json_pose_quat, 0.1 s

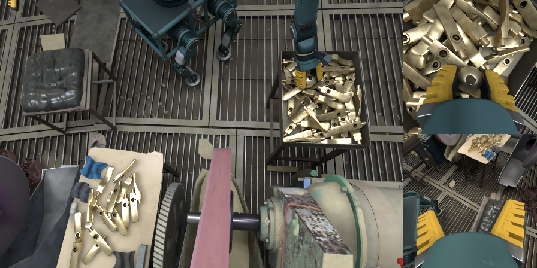R 526 -86 738, 14 76 -64, 99 -12 7, 87. L -44 726 516, 14 57 -81, 97 -25 0, 41. Camera 494 869 1378, -12 -28 -95, -75 65 -10
{"right": {"position": [0.526, -0.086, 0.738], "rotation": [0.257, -0.668, -0.612, -0.338], "gripper": 0.087}, "left": {"position": [-0.044, 0.726, 0.516], "rotation": [0.192, -0.751, -0.584, -0.243], "gripper": 0.041}}

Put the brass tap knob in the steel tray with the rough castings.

{"left": {"position": [-0.044, 0.726, 0.517], "gripper": 0.061}}
